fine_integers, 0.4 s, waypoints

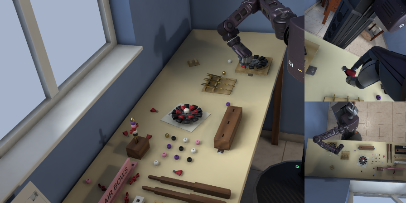R 190 -294 98, 0 1 -100, -50 87 0, 8, tips 14 22 104, 14 50 106, 6 37 59, -8 34 53, -18 33 48. Base. Camera 946 1152 1021, -16 -82 -55, -95 28 -13
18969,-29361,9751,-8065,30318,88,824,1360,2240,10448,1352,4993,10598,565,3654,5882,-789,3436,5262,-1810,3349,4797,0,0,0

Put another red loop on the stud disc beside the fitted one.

11469,-35969,7792,-11613,29156,-15,0,1316,2537,10374,1416,4733,10445,560,3651,5912,-792,3439,5245,-1794,3352,4793,0,4,0
